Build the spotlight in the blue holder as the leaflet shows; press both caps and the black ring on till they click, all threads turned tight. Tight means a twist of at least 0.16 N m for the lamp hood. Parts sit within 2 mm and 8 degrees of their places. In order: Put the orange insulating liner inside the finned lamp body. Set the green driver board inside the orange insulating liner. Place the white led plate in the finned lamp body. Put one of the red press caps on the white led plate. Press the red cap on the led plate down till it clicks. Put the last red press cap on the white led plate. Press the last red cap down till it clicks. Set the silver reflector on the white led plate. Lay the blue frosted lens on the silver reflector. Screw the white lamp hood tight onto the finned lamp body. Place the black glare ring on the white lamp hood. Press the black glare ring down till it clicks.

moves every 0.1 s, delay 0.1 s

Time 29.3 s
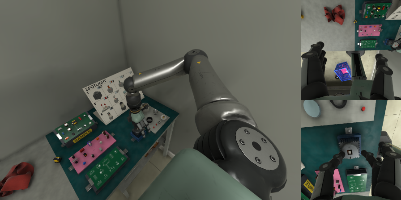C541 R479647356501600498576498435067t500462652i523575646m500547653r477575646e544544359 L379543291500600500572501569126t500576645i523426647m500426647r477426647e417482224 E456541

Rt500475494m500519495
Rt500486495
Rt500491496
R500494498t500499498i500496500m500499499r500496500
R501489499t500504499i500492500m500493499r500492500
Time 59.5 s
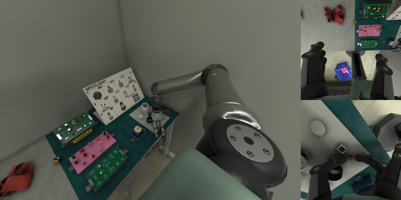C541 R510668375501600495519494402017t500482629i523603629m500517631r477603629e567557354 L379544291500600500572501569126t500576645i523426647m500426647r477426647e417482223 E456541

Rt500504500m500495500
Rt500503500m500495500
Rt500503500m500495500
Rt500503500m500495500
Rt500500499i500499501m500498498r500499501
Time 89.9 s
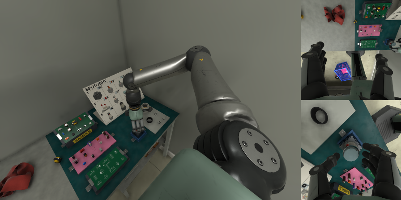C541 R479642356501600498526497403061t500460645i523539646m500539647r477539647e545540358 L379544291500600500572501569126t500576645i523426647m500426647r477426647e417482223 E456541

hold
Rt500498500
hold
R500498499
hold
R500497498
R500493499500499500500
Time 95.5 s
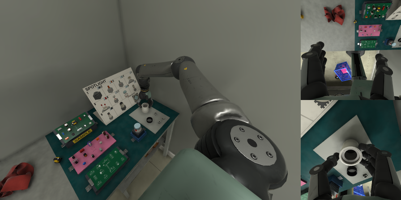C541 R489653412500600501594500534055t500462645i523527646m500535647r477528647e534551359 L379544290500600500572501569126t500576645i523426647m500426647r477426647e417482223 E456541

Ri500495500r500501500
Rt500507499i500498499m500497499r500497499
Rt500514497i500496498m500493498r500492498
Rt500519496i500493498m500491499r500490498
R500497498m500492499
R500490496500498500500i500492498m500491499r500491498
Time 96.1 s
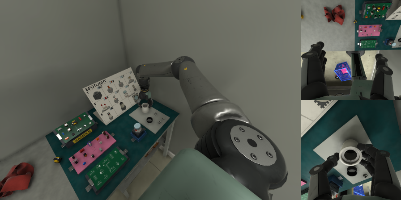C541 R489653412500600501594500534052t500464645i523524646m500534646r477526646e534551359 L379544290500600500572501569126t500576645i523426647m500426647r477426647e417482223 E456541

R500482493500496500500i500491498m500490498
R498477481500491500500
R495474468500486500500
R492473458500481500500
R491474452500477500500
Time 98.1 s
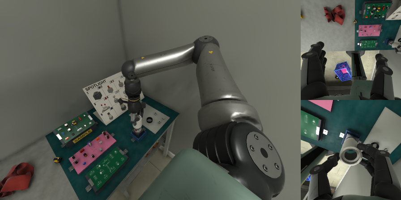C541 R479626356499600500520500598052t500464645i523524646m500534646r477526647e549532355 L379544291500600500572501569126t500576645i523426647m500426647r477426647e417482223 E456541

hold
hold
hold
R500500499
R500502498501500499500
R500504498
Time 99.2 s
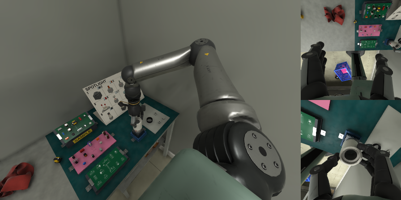C541 R478633356500600500520500598052t500464645i523524646m500534646r477526647e547534356 L379544291500600500572501569126t500576645i523426647m500426647r477426647e417482223 E456541

R500510498
R500507498e494500500
R500505498
R500503499
R500503499
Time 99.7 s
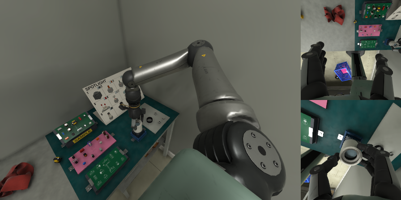C541 R478637356500600501520499598052t500464645i523524646m500534646r477526647e545535357 L379543291500600500572501569126t500576645i523426647m500426647r477426647e417482224 E456541

R500503499
hold
hold
R500499499
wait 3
R500499499500506500500
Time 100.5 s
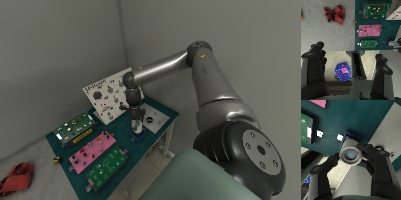C541 R478639356500600501520499598052t500464645i523524646m500534646r477526647e545536357 L379543291500600500572501569126t500576645i523426647m500426647r477426647e417482224 E456541

R500499499500513500500
R500499499500524500500
R500500499500535500500
R500499499500546499500
R500499499500554499500e497504501
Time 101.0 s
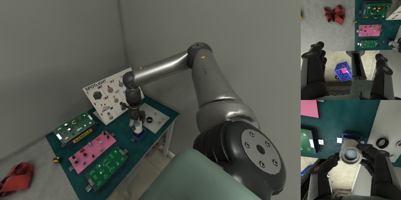C541 R478639356500600500553500585052t500464645i523524646m500534646r477526647e546538357 L379543291500600500572501569126t500576645i523426647m500426647r477426647e417482224 E456541

R500500499500558499500
R500499499501558499500
R500499498501559499500
R500500499500559500500e501506501
R499500499500559500500
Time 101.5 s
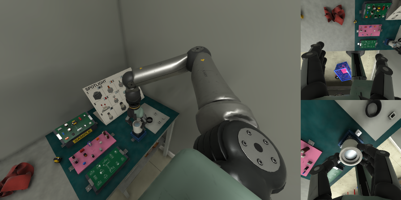C541 R479639356501600500600499496052t500465645i523524646m500534646r477526647e546542358 L379544291500600500572501569126t500576645i523426647m500426647r477426647e417482224 E456541

R499499499500559499500e498497500
R500500498500559499500e496495499
R499499498500558499500
R500499498500558500500
R500500499500559500500e500506500
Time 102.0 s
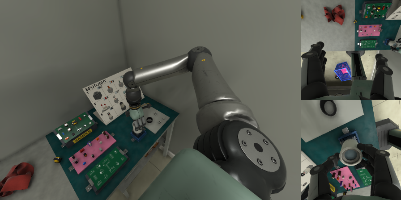C541 R479639356500600498543498410052t500465645i523524646m500534646r477526647e547542358 L379544291500600500572501569126t500576645i523426647m500426647r477426647e417482224 E456541

R499499499500558499500e498496500
R499499499500559499500
R499500499500558499500e498500500
R500500499500559499500
R500499499500558500500
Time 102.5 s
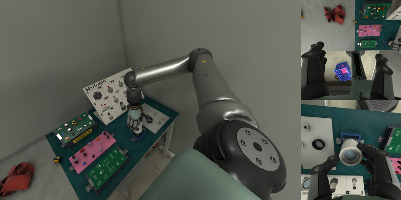C541 R479639356499600499438498421052t500465645i523524646m500534646r477526647e548542358 L379544291500600500572501569126t500576645i523426647m500426647r477426647e417482224 E456541

R500500499500559500500e499500500
R500500499500560499500e496495500
R499499499500558499500
R499499499500558499500
R499499500500558500500e497504500
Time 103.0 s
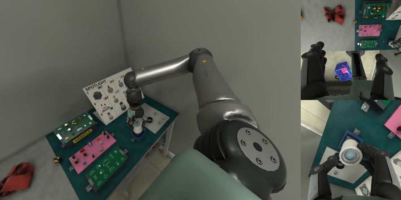C541 R478639356499600500402499518052t500464645i523524646m500534646r477526647e548543358 L379544291500600500572501569126t500576645i523426647m500426647r477426647e417482224 E456541

R500499499501551500500
R500499499501541500500
R500500499500529500500
R500499499500517500500
R500499499500508500500
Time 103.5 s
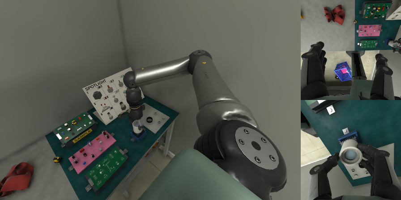C541 R478639356499600501449499586052t500464645i523524646m500534646r477526646e548545358 L379543291500600500572501569126t500576645i523426647m500426647r477426647e417482224 E456541

R500499499500503500500
hold
hold
R500500499500499499500t500512498i500494498m500493499r500493498e494495500
R500500499500498499500t500504500i500498500m500498500r500498500e493491500
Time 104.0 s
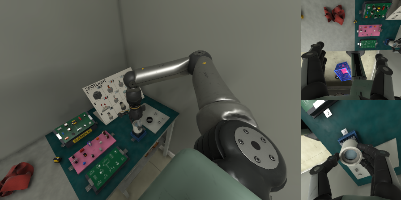C541 R478639356499600501456499590052t500464645i523524646m500534646r477526646e548545358 L379543291500600500572501569126t500576645i523426647m500426647r477426647e417482224 E456541

Rt500499500i500501500m500501500r500501500e495493500
R500499499500498500500
R500499499500494500500i500501500m500501500r500501500
R500499499499488500500t500500499i500501500m500502500r500501500e497497500
R500499498499477500500t500498500i500503500m500503500r500504500
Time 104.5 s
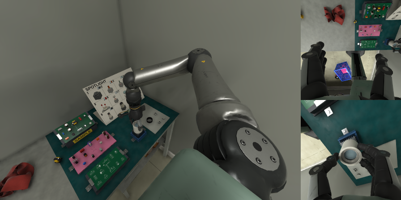C541 R478640356500600500451499587056t500462645i523525647m500535646r477527647e547543358 L379544291500600500572501569126t500576645i523426647m500426647r477426647e417482223 E456541

R500499498500466500500t500494500i500509500m500507500r500509500
R500499499501456500500t500493500i500512500m500506500r500511500e494494499
R500499499500449500500t500496500i500512500m500503500r500509500
R501498498500445500500t500499500
R501499498500444501500t500502500i500504500m500499500e498494499
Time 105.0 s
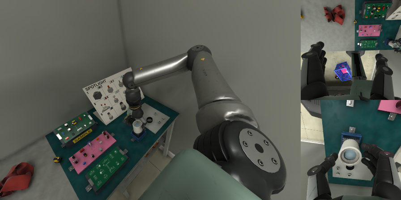C541 R478639356500600500407500536067t500456645i523536647m500541646r477537647e546540358 L379543291500600500572501569126t500576645i523426647m500426647r477426647e417482224 E456541

R500499499500445501500t500503500
R500499499500445501500
R500499498500444500500
R501499498500444500500
R500499499500443501500
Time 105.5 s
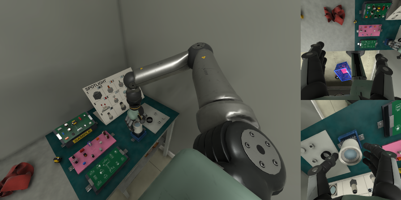C541 R478639356499600500421500438064t500458645i523539647m500540646r477539647e546537357 L379543291500600500572501569126t500576645i523426647m500426647r477426647e417482224 E456541

R500499499500443501500
R501499499500444501500e496493499
R500499499500445501500
R500499499501445501500
R500499499501444500500e496500500
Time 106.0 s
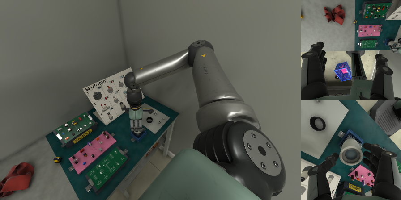C541 R479640356499600499515500401064t500458645i523539647m500540646r477539647e546535357 L379544291500600500572501569126t500576645i523426647m500426647r477426647e417482223 E456541

R500499499500444500500e500507502
R500499499500444501500
R500499499500444501500
R500499498500444500500
R500499498500444500500e498501501
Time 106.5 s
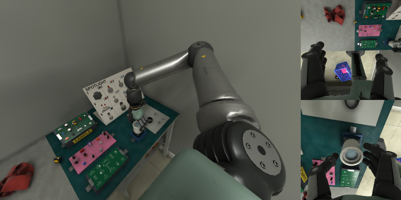C541 R478640356499600499593501463064t500458645i523539647m500540646r477539647e546536357 L379544291500600500572501569126t500576645i523426647m500426647r477426647e417482223 E456541

R500498499500445501500
R500499499500444501500
R500499499500444501500
R500499499500444501500e497501500
R499498498500445501500
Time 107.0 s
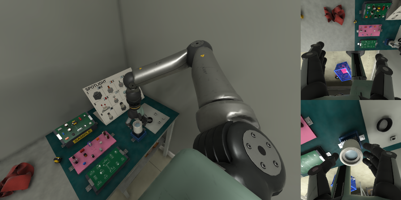C541 R479640356500600499579501562064t500458645i523539647m500540646r477539647e545535357 L379544291500600500572501569126t500576645i523426647m500426647r477426647e417482223 E456541

R500499498500451501500
R500499499500460501500
R500499499500472500500
R500499498501483500500
R500499498501492500500
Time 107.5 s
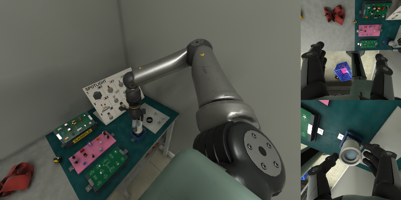C541 R478639356500600499509501600064t500458645i523539647m500540646r477539647e544534357 L379543291500600500572501569126t500576645i523426647m500426647r477426647e417482224 E456541

hold
hold
R500499499500501500500t500502500i500498500m500498500r500498500
R500499499500502500500t500505500i500495500m500495500r500495500
R500499499500506500500
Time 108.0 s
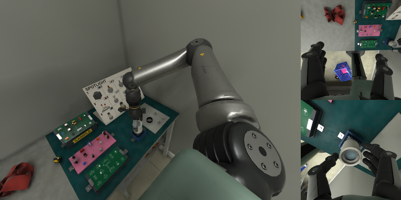C541 R478639356500600500503500600063t500459645i523539647m500540646r477539647e544534357 L379543291500600500572501569126t500576645i523426647m500426647r477426647e417482224 E456541

R500499498500512500500t500505500i500495500m500495500r500495500
R500499498500523500500t500501500i500499500m500499500r500499500
R501500499500534500500t500504500i500499500m500499500r500499500
R501500499500544499500t500510498i500496499m500495499r500496499e499503501
R501499499500552499500t500516497i500493499m500492499r500493499
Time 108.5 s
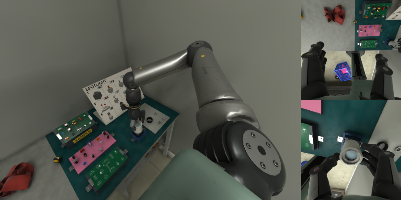C541 R478640356500600499544501590055t500463645i523534647m500536647r477534647e545536357 L379544291500600500572501569126t500576645i523426647m500426647r477426647e417482224 E456541

R500499499500555499500i500493499r500493499
R500499499500556499500t500516496i500492499m500487498r500492499
R501499499501556499500t500514497
R501499499501555500500t500511498i500497500m500490499r500496500e500504500
R501499499500556500500t500508499i500499500m500492499r500498500
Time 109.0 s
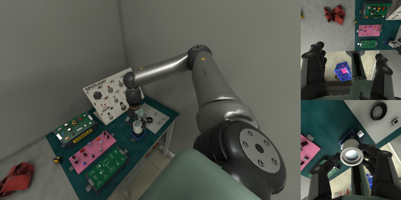C541 R478640356500600499600501509052t500467645i523528646m500537647r477529646e546540357 L379544291500600500572501569126t500576645i523426647m500426647r477426647e417482223 E456541

R501499498500556499500t500505499i500501500r500499500
R501499498500557499500t500504500m500493500r500499500
R500499498500556499500t500503500i500501500m500494500r500501500e499504501
R500499498500556499500i500501500
R500499498500555499500m500493499
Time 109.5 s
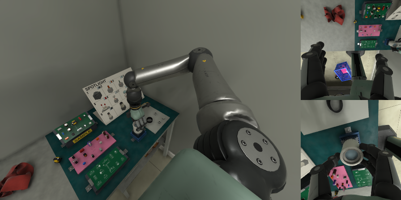C541 R479639356499600499565500424054t500465645i523530646m500537647r477530646e548542358 L379543291500600500572501569126t500576645i523426647m500426647r477426647e417482223 E456541

R499499498500556500500t500505499i500499500r500499500e498499500
R499499498500557500500t500507499m500492499r500498500e495494499
R499499498500556499500i500498500
R499499498500556499500
R499499498500556499500t500506499i500499500m500494499e497502501
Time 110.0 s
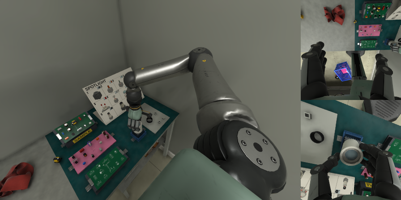C541 R479639356499600500458500409053t500465645i523529646m500536647r477529646e548542358 L379543291500600500572501569126t500576645i523426647m500426647r477426647e417482224 E456541

R499499498500556500500t500505499i500501500r500501500e496495500
R499499498500556500500t500504499m500495499
R498499499500556499500t500503499e497501501
R499499499500556499500t500506499m500494499
R499499499501556499500t500510499i500498500m500493499r500498500e496496500
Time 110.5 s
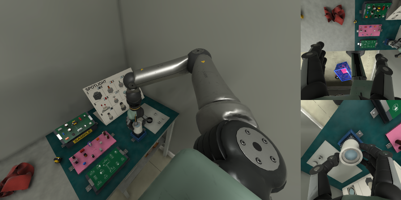C541 R479640356500600500402500481054t500464645i523530646m500535647r477530646e547543358 L379544291500600500572501569126t500576645i523426647m500426647r477426647e416483223 E456541

R499499499501556499500t500514497i500496499m500491499r500496499e496495500
R499499499500554500500t500516497i500495499m500490499r500495499
R499499499500548500500t500513497i500497499m500491498r500497499e501504501
R500499500500540500500t500509499i500499500m500492499r500498500
R500499499500529500500t500507499i500501500m500493499r500499500
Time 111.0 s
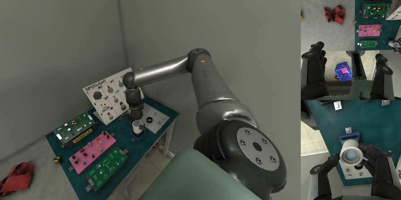C541 R478640356500600500436500577053t500465645i523528646m500536647r477528646e546543358 L379544291500600500572501569126t500576645i523426647m500426647r477426647e417482224 E456541

R500499499500517500500t500505499m500494499r500501500
R500499499501508499500t500504499i500502500m500495499
Rr500501500
R500499499500500500500t500507499i500500501m500494499r500499500
Rt500511499i500498500m500492499r500498500
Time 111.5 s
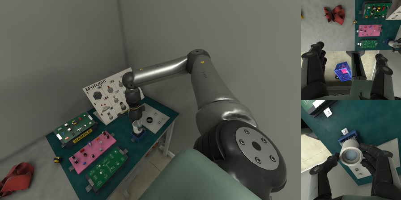C541 R478640356501600500456500590054t500464645i523530646m500536647r477529646e546544358 L379544291500600500572501569126t500576645i523426647m500426647r477426647e417482224 E456541

Rt500514497i500495499m500490498r500496499
Rt500510498i500497499m500493499r500497499
Rt500503500i500501500m500497500r500499500
R500499499500499500500t500499500m500501500r500501500
R500499499500498500500t500498500i500502500r500502500
R500499499500497501500i500503500m500501500r500502500
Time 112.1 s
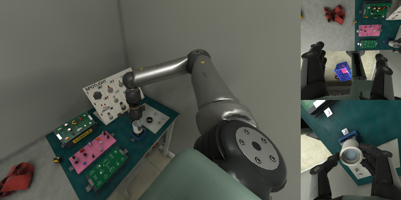C541 R478640356500600499455501589054t500464645i523529646m500536647r477528646e547544358 L379544291500600500572501569126t500576645i523426647m500426647r477426647e417482224 E456541

R500499499500494501500t500499500m500501500r500503500
R500499499501488500500t500497500i500504500m500503500r500504500
R500498499501478500500t500495500i500508501m500505500r500508501e497496500
R500498498500467501500t500495500m500503500r500508501
R500499498500456501500t500497500m500501500r500506500e496494499
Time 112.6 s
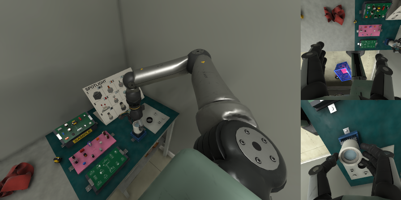C541 R478640356500600500438500578061t500460645i523534646m500539647r477533646e547543358 L379544291500600500572501569126t500576645i523426647m500426647r477426647e417482224 E456541

R501500498500448500500t500499500i500503500
R501499499500445500500t500501500
R500499499500444501500r500501500e496494499
R500499499500445501500
R501499498500444500500t500501500
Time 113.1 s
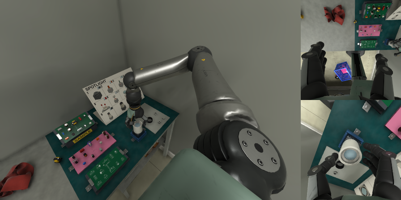C541 R478640356499600500400499495065t500458645i523539647m500540647r477539646e547540358 L379543291500600500572501569126t500576645i523426647m500426647r477426647e417482224 E456541

R501499498500444500500
R500498499500444501500e496493499
R500499499500444501500
R500499499500444501500
R500499499500444500500e494493499
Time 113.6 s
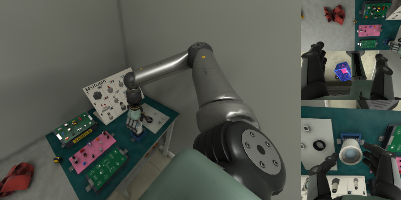C541 R479640356499600500454499411064t500458645i523540647m500540647r477539647e546537357 L379544291500600500572501569126t500576645i523426647m500426647r477426647e417482223 E456541

R500499499500445500500
R500499499500444501500e500503501
R500499498500443501500
R501499499501444501500
R500499499501444501500
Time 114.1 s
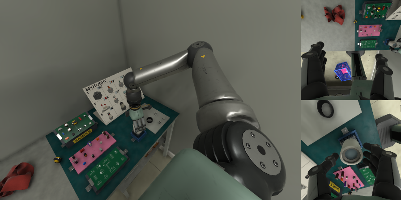C541 R479640356500600499554499416064t500458645i523540647m500540647r477539647e545536357 L379544291500600500572501569126t500576645i523426647m500426647r477426647e417482223 E456541

R500499499500444501500e498501500
R499499499500443500500
R500499499500444500500
R500498499500444501500e500503501
R500499498500444501500
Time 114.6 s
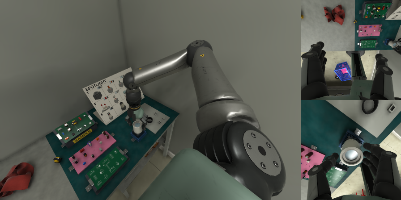C541 R479640356500600500600500504064t500458645i523540647m500540647r477539647e545535357 L379544291500600500572501569126t500576645i523426647m500426647r477426647e417482224 E456541

R500499498500444501500
R500499498500444501500
R500499499500446501500
R500499499500452500500e495493499
R500499498500461500500
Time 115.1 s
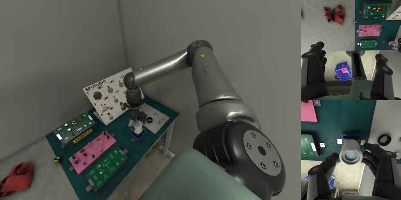C541 R478640356499600499547501589064t500458645i523540647m500540647r477539647e545535357 L379544291500600500572501569126t500576645i523426647m500426647r477426647e417482223 E456541

R500499498500473500500
R500499498500483500500
R500499499500492501500
hold
hold
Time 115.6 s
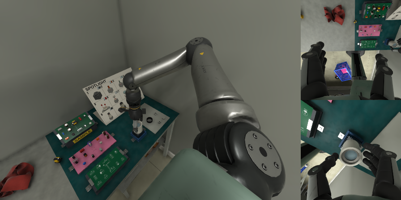C541 R478640356500600499503501600064t500458645i523540647m500540647r477539647e544533356 L379544291500600500572501569126t500576645i523426647m500426647r477426647e417482223 E456541

hold
Rt500502500i500498500m500498500r500498500
R500499498501502499500t500505500i500495500m500495500r500495500
R500499498501506499500
R500499498500512500500t500505500i500495500m500495500r500495500
R500499499500523500500t500505500i500496500m500496500r500496500
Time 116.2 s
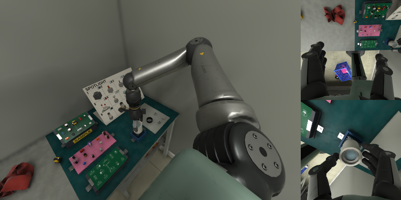C541 R478640356500600500506500600058t500461645i523536647m500537647r477536647e544533356 L379544291500600500572501569126t500576645i523426647m500426647r477426647e417482223 E456541

R501499499500534500500i500498500m500498500r500498500e499502500
R501499499500544500500t500510498i500496499m500495499r500496499
R500499499500551499500t500515497i500493499m500492499r500494499
R500499499500555499500t500515496i500493498m500491498
R501499499500556499500t500516496i500492499m500487498r500492499e499505501
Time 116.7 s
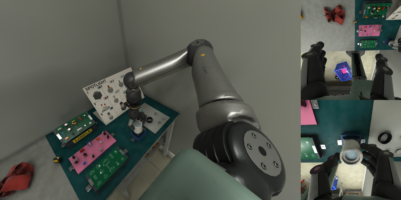C541 R478640356500600499568501573053t500465645i523531646m500536647r477531646e545535357 L379543291500600500572501569126t500576645i523426647m500426647r477426647e417482224 E456541

R501499499500556499500t500512497i500496499m500489498r500494499
R501499499501555500500t500508499i500499500m500490499r500496500
R501499498501556500500t500506499i500501500m500492499r500498500
R501499498500556499500t500504499i500502500m500493499r500499500
R500499498500556499500t500503500i500502501e497504501
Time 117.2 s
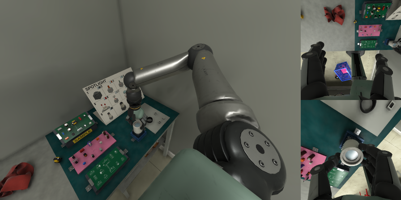C541 R479640356499600500597501477052t500466645i523528646m500536647r477530646e547539357 L379543291500600500572501569126t500576645i523426647m500426647r477426647e417482223 E456541

R500499498500556499500t500503500m500494500r500501500
R499499497500556500500t500505499m500492499r500499500
R500499498500557500500t500507499i500499500e501506501
R500499498500557499500r500498500
R499499498500556499500
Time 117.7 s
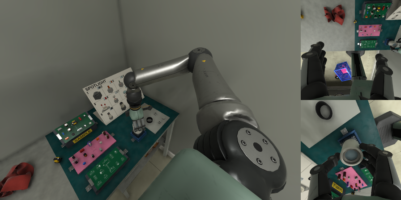C541 R479640356499600500529500404053t500465645i523530647m500536647r477530646e548542358 L379544291500600500572501569126t500576645i523426647m500426647r477426647e417482223 E456541

R499499498500555499500t500506499m500493499e496498500
R499499499500556499500t500505500r500499500e497493500
R498499498500556500500t500504500m500494500r500501500
R499499498500557500500i500501500e498503500
R499499499500556499500t500504499m500495499
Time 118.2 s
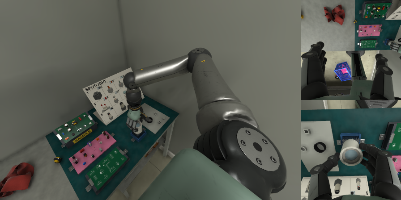C541 R479640356500600500432499427053t500464645i523529647m500535647r477529646e547543358 L379544291500600500572501569126t500576645i523426647m500426647r477426647e416483223 E456541

R499499499500556499500e496497500
R499499499500556500500t500505499
R499499499501556500500t500508499i500499500m500494499r500498500e498500500
R500500499500555499500t500512498i500497499m500492499r500497499
R499499499500556499500t500513498i500496499m500491499r500496499
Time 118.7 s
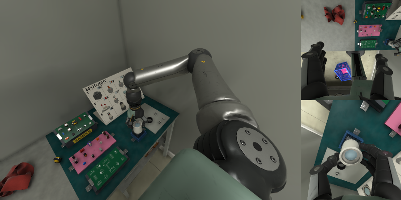C541 R479640356500600500402500522053t500464645i523530647m500535647r477530646e547543358 L379544291500600500572501569126t500576645i523426647m500426647r477426647e417482224 E456541

R499499499500549500500t500512498
R500499499501540500500t500509499i500499500m500493499r500499500e498502500
R500499499501528500500t500507499i500501500m500494499r500500501
R500499499500517500500t500505499i500502500r500501500
R500499499500508500500t500504499m500495499r500501500
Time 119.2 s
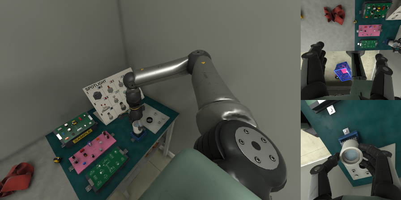C541 R478640356499600500449500586053t500465645i523527646m500535647r477529646e547545358 L379544291500600500572501569126t500576645i523426647m500426647r477426647e417482224 E456541

Rt500503500i500502501
Rt500505499m500494499
R500499499t500508499i500499500m500493499r500498500
Rt500508499m500494500
R500499499500499500500t500502500i500499500m500498500r500499500
Rt500499500i500501500m500501500r500501500
